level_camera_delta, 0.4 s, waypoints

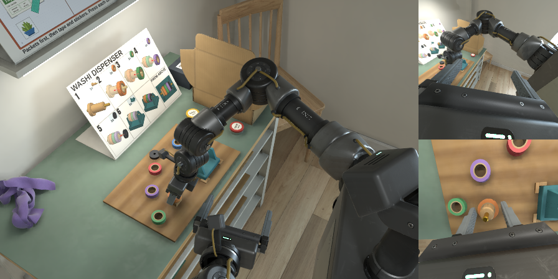R -94 1035 750, -27 96 11, 39 0 92, 54. L 67 684 457, 29 24 93, 95 1 -30, 110. Camera 1086, 1 72 69, 100 -1 0

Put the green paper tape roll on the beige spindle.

R500483500500502500509 L500500500
